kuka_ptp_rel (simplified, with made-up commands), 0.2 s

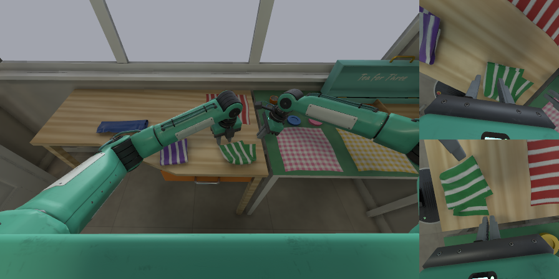R joints 72 48 -88 93 90 -66 -49, 611 -230 807, 1 30 -95, 100 0 1, 4. L joints 57 5 -67 85 51 -103 88, 570 -64 821, 5 1 -100, 34 -94 1, 39. Torso joints 612. Base. Head 0 52. Camera 131 -2 1395, 61 0 -79, 0 -100 0

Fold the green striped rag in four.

R: PTP_REL {A1 -0.15, A2 -0.07, A3 -0.05, A4 0.06, A5 -0.28, A6 0.31, A7 0.12}
R: GRIP(7.2)
L: PTP_REL {A1 -0.07, A2 0.06, A3 -0.04, A4 -0.12, A5 -0.07, A6 0.16, A7 -0.13}
